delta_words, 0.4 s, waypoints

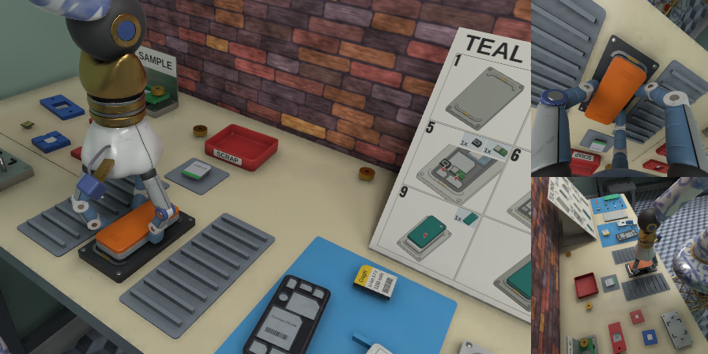R -146 379 438, 0 100 0, -83 0 56, 51, tips 0 -40 147, 25 17 145, -25 16 145. Base. Camera 407, 4 57 82, 100 -7 0

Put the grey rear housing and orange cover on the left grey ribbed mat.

R left 3 up 17 away 8 cw 1 close 15t500511498i496496499m505496498 B500500500
